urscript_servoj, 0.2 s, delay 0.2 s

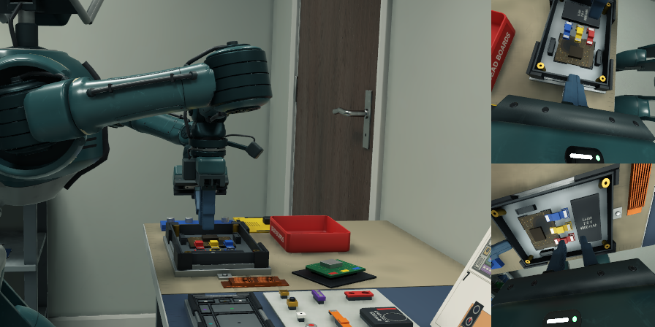R joints 103 20 -102 116 -82 79 -87, 342 -23 76, 0 -1 -100, 0 -100 1, 27. L joints 74 68 -89 124 108 -47 -48, 357 128 46, 0 -70 -71, -100 0 -1, 0. Torso joints 282. Base. Camera 160 -1318 371, 19 97 -14, 98 -19 3
servoj([1.8004, 0.3497, -1.7743, 2.0184, -1.4276, 1.3767, -1.5143]) # right
rq_move(192) # right
servoj([1.2940, 1.1891, -1.5555, 2.1656, 1.8934, -0.8217, -0.8317]) # left
rq_move(255) # left
set_torso([0.282])
set_base([0.000, 0.000, 0.0000])

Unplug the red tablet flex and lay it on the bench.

servoj([1.7862, 0.2718, -1.7626, 1.9900, -1.4315, 1.3694, -1.4626]) # right
servoj([1.2863, 1.1645, -1.5682, 2.1609, 1.8674, -0.8030, -0.8101]) # left
set_base([0.000, 0.000, 0.0005])
